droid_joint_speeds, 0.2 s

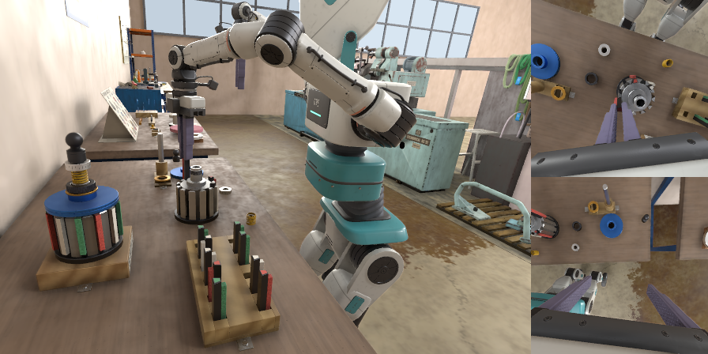R joints -8 126 36 96 -49 107 -153, 350 -369 349, 0 0 -100, 0 -100 0, 128. L joints 123 1 -125 65 -45 79 84, 527 21 171, 0 0 -100, -59 81 0, 12. Torso joints 342. Base. Camera 446 897 419, -16 -93 -33, -99 15 6

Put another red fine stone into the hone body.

[0.00, 0.00, 0.00, 0.00, 0.00, 0.00, 0.00, 0.00, -0.20, 0.01, -0.09, 0.17, -0.14, -0.31, 0.10, 0.95, 0.000, 0.000, 0.000, 0.00]
